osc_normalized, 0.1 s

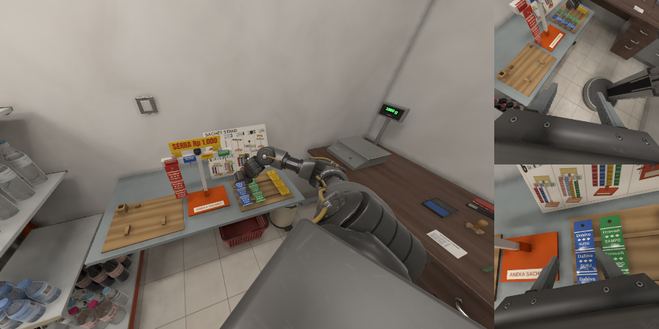R 566 -535 119, 54 -15 -83, -38 -92 -8, 68. L 532 141 450, -12 -61 -78, -98 19 0, 70. Base. Head -49 38. Camera 107 -65 735, 52 -59 -61, -75 -66 0

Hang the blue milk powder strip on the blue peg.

[0.001, -0.013, -0.028, -0.002, 0.080, -0.049, -0.23, 0.000, 0.000, 0.000, 0.000, 0.000, 0.000, -0.27, 0.000, 0.000, 0.000, 0.000, 0.000]
